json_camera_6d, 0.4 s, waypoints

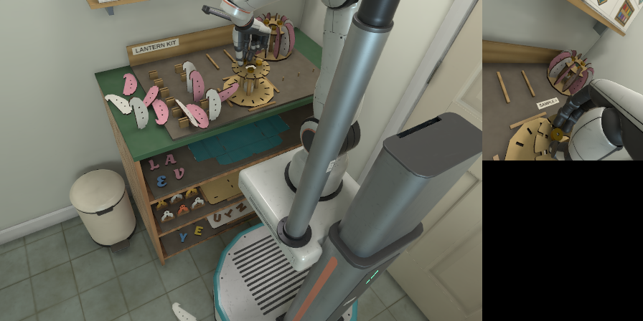R 11 -380 1244, -7 66 75, 43 -66 62, 26, tips 22 43 177, 33 90 178, 9 90 178, -14 57 94, -30 55 85. Base. Camera 1699, 7 -65 -75
{"arm": {"position": [0.011, -0.380, 1.244], "rotation": [-0.898, -0.371, 0.237, 0.434, -0.658, 0.615], "gripper": 0.026, "thumb": [0.022, 0.043, 0.177], "index": [0.033, 0.090, 0.178], "middle": [0.009, 0.090, 0.178], "ring": [-0.014, 0.057, 0.094], "little": [-0.030, 0.055, 0.085]}, "base": [0.000, 0.000, 0.000]}

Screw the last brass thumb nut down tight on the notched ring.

{"arm": {"position": [0.010, -0.379, 1.246], "rotation": [-0.891, -0.382, 0.245, 0.448, -0.656, 0.607], "gripper": 0.012, "thumb": [0.021, 0.048, 0.176], "index": [0.034, 0.083, 0.178], "middle": [0.009, 0.082, 0.178], "ring": [-0.015, 0.058, 0.093], "little": [-0.030, 0.055, 0.084]}, "base": [0.000, 0.000, 0.000]}
